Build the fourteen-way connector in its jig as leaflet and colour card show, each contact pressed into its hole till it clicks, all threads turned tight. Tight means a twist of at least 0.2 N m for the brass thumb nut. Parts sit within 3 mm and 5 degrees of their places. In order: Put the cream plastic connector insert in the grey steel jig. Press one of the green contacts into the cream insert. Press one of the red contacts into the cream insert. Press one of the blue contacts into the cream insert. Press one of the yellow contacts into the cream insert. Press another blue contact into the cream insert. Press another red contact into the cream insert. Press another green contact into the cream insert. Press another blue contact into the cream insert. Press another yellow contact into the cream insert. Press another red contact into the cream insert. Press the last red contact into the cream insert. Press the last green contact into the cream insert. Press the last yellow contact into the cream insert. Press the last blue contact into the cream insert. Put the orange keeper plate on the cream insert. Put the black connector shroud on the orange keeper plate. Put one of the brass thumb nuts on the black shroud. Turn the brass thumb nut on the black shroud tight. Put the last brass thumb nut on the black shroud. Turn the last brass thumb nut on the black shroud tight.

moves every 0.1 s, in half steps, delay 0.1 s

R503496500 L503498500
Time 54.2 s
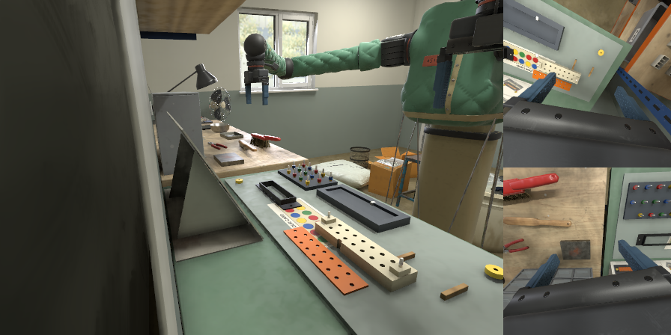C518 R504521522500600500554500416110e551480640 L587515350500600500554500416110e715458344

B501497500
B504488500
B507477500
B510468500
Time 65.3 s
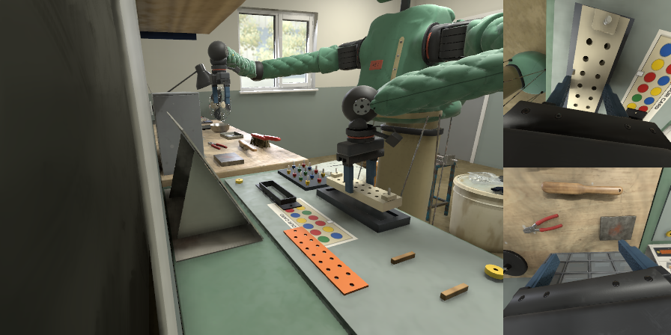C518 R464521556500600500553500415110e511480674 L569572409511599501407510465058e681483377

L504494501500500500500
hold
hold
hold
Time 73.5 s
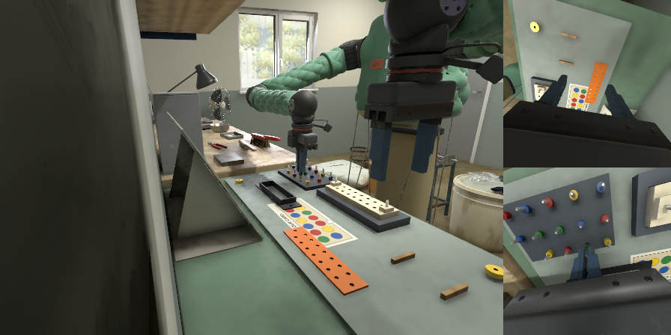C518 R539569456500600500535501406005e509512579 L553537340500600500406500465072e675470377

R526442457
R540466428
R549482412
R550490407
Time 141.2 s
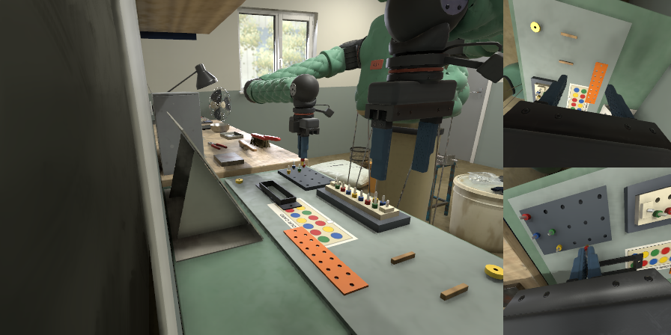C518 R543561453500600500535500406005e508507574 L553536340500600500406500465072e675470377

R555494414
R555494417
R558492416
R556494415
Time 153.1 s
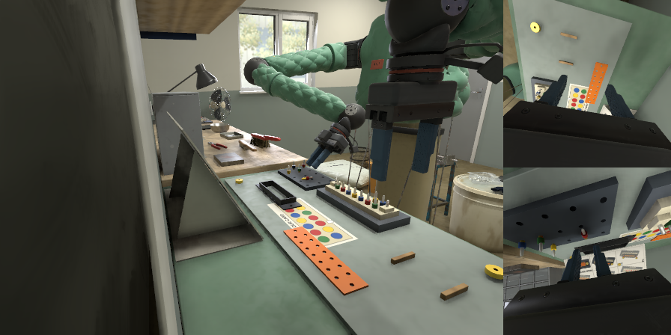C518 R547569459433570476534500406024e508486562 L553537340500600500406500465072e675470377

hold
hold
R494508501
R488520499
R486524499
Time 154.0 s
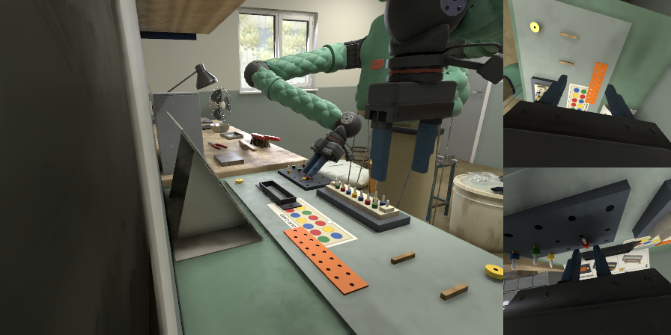C518 R543577458433571476534500406024e508490563 L553537340500600500406500465072e675470377

R494514501e504518498
hold
R500500503
R502498501500498500476
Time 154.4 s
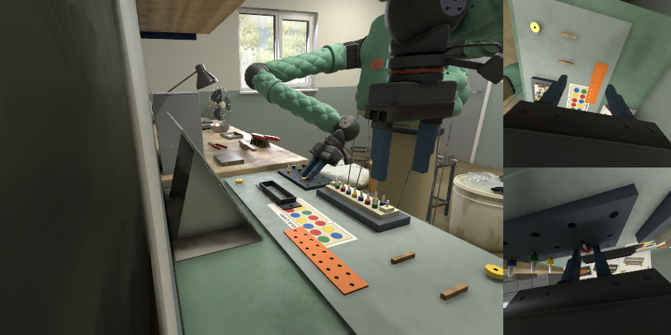C518 R543579457433571476534500406024e508491563 L553537340500600500406500465072e675470377

hold
R500496503500500500500
hold
hold
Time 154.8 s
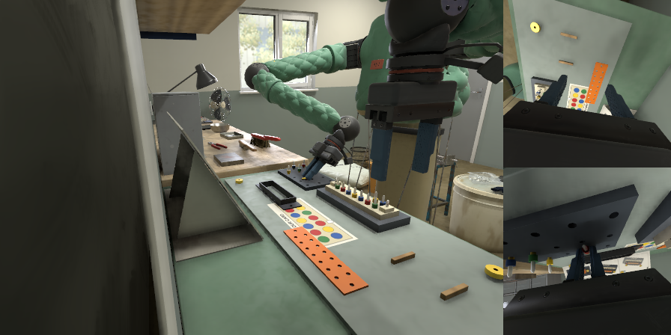C518 R543579457434571476534500406012e508491563 L553537340500600500406500465072e675470377

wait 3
R500480503
R502464501
R500462500501500496500
R500470500503500490500
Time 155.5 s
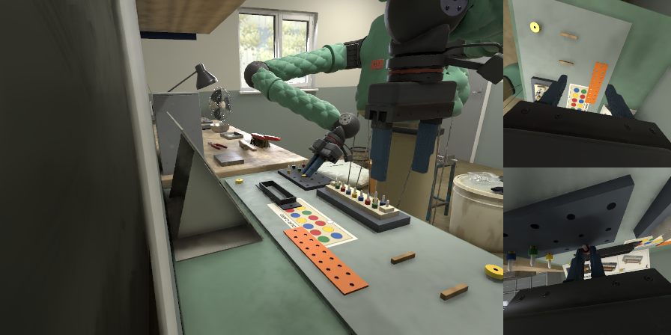C518 R543575457434571476534500406012e507488564 L553537340500600500406500465072e675470377

R500480500507500480500
R502490501511500471500
R503494502512500467500
R504494501512500467500
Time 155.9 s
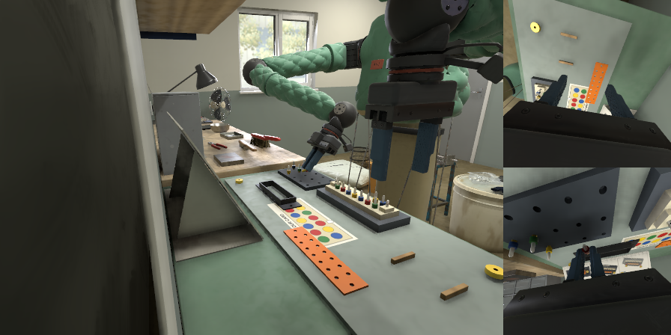C518 R543571457447583481534500406012e506486568 L553536340500600500406500465072e675470377

R503492500512500467500
R503492500512500467500
R504492501512500467500
R504494501512500467500
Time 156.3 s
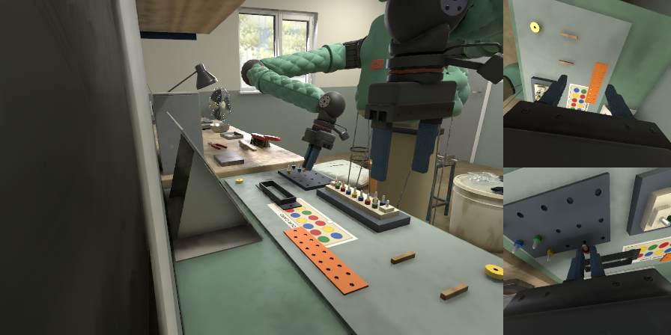C518 R543570456470595489534500406012e504487572 L553537340500600500406500465072e675470377

R504494498512500467500
R504494498512500467500
R504496501512500467500
R503498502512500467500
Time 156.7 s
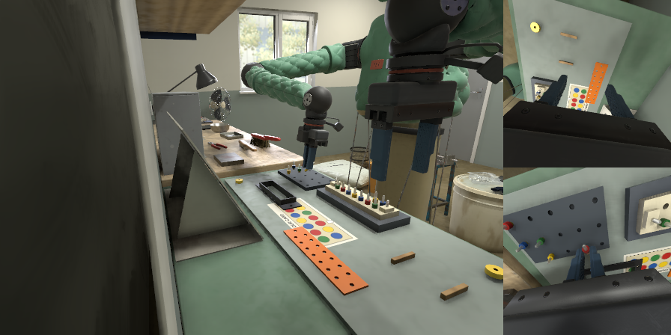C518 R544570455495600498534500406012e505491574 L553537340500600500406500465072e675470377

R503498500512500467500
R503498500512500467500
R504500501512500467500
R504500501512500467500
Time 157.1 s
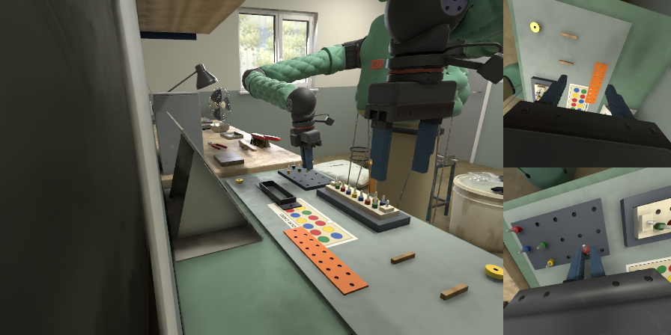C518 R544570455517598507535500406012e505496573 L553537340500600500406500465072e675470377

R504502501512500467500
R503500500511500468500
R503502500512500469500
R503500500512500467500
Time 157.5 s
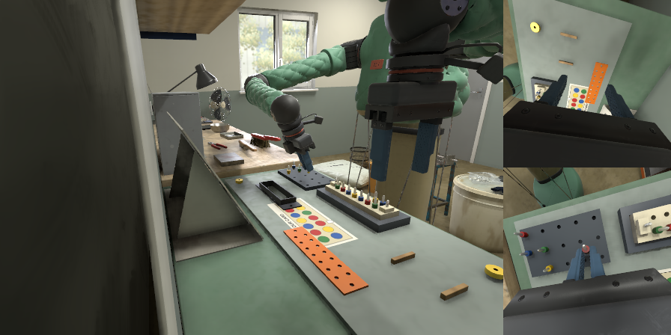C518 R545571454544588516534500406012e509505570 L553537340500600500406500465072e676470377

R504500501511500468500
R503502502511500471500
R503504502509500477500
R502510501506500485500
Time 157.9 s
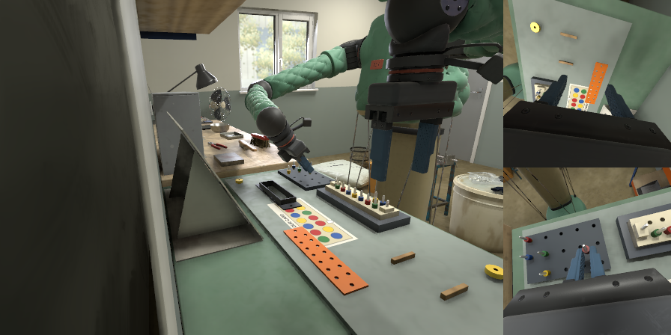C518 R545572454563574523534500406012e512511567 L553537340500600500406500465072e676470377

R500516500
R499522502
R500514503
hold
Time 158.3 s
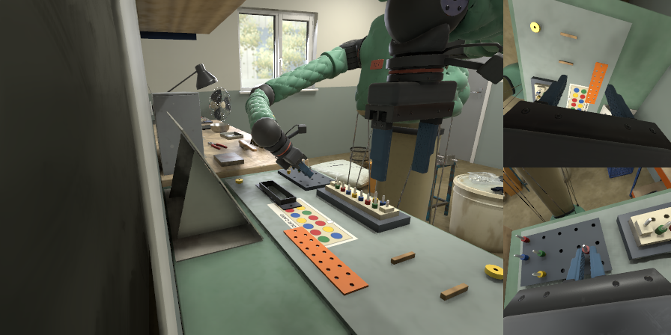C518 R545576453566571525535500406012e514514566 L553537340500600500406500465072e676470377

hold
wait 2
R500500503
R500504503
R500506503
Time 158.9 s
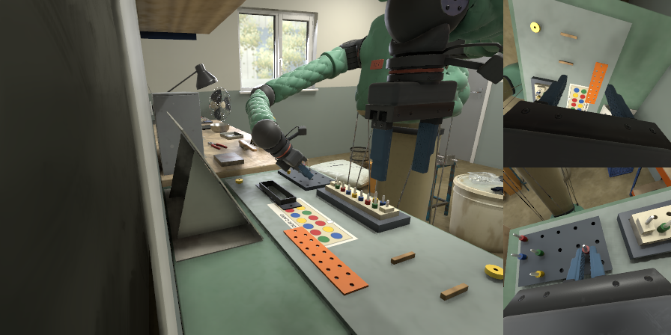C518 R545577453566571525534500406012e514514566 L553537340500600500406500465072e676470377

R500506503
R502506504
R502506504
R502496504 L502496504
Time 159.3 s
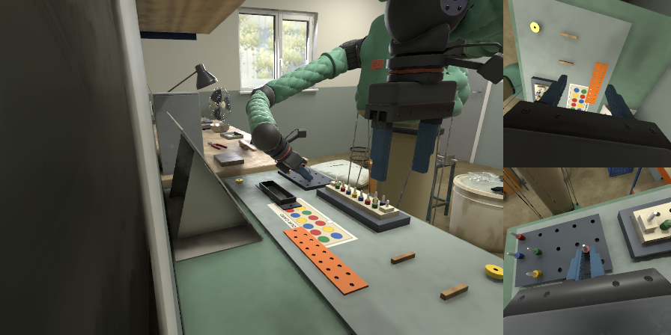C518 R545578453566571524534500406012e514515565 L553536340500600500406500465072e676470377

hold
hold
hold
hold
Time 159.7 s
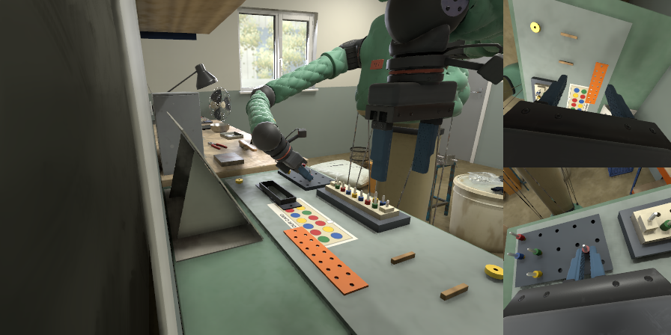C518 R545578453566571525534500406012e514515566 L553537340500600500406500465072e676470377

hold
R500496503500500500512
hold
hold
hold
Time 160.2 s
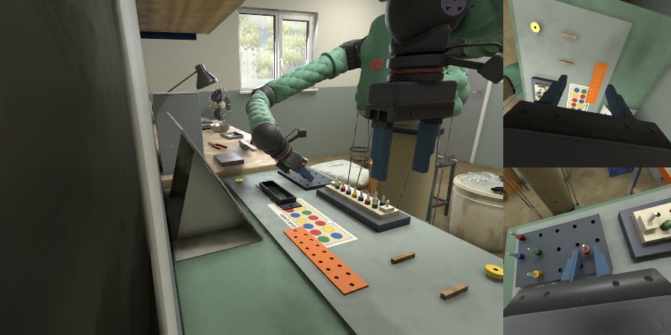C518 R545578453566571525534500406024e514515566 L553537340500600500406500465072e676470377

R499492502
R493478500
R491466499499500502500
R493468500496500505500
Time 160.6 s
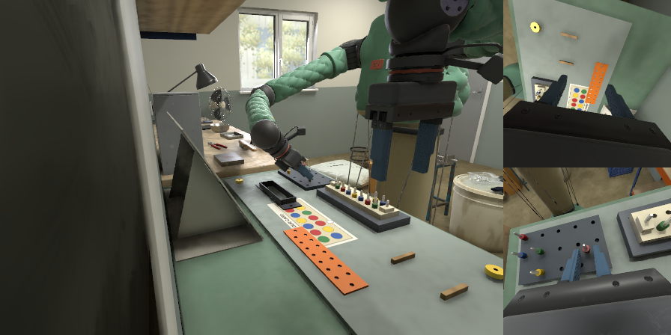C518 R544574453566571524534500406024e513513565 L553537340500600500406500465072e676470377

R498476503495500511500
R500484503492500521500
R503488502488500531500
R505492504487500535500
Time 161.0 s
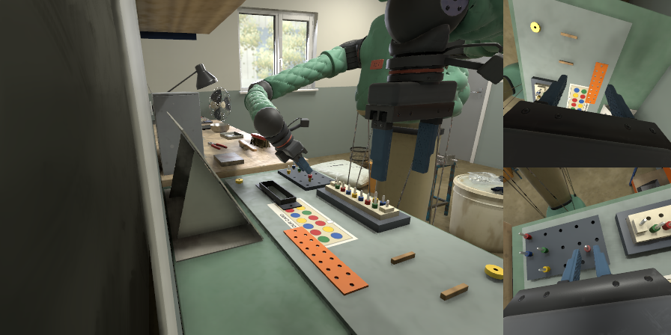C518 R544571453554582520534500406024e510507568 L553537340500600500406500465072e676470377

R506492505487500535500
R508490503487500535500
R506490505488500533500
R505490504487500535500
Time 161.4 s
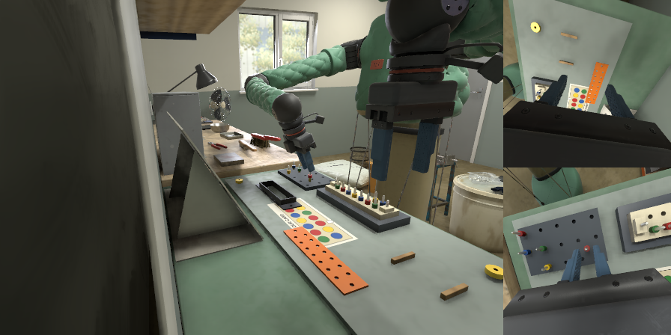C518 R545570453531594512535500406024e507500571 L553537340500600500406500465072e676470377

R505490504487500535500
R505488504487500532500
R505488504489498529500
R504488505492498521500
